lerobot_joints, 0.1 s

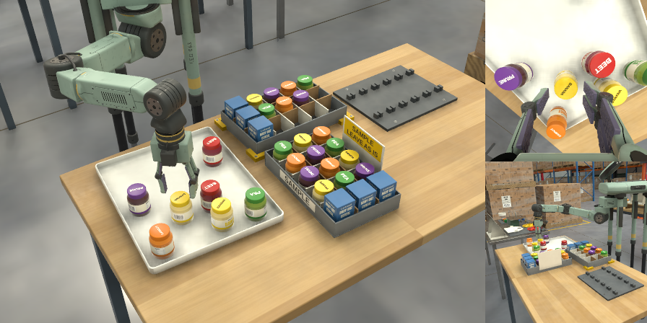R joints 35 100 -81 83 -81 100 -116, 792 73 108, 0 0 -100, 24 97 0, 60. Torso joints 604. Base. Camera 1828 131 1009, -77 7 -63, 13 99 -4
{"j1.pos": 35.1, "j2.pos": 99.5, "j3.pos": -81.1, "j4.pos": 83.4, "j5.pos": -81.4, "j6.pos": 99.6, "j7.pos": -116.1, "grip.pos": 50, "t1.pos": 604.0, "forward.pos": 0.0, "left.pos": 0.0, "turn_left.pos": 0.0}

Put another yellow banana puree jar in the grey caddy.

{"j1.pos": 35.6, "j2.pos": 98.1, "j3.pos": -82.3, "j4.pos": 84.8, "j5.pos": -82.6, "j6.pos": 98.1, "j7.pos": -115.6, "grip.pos": 50, "t1.pos": 604.1, "forward.pos": 0.0, "left.pos": 0.0, "turn_left.pos": 0.0}
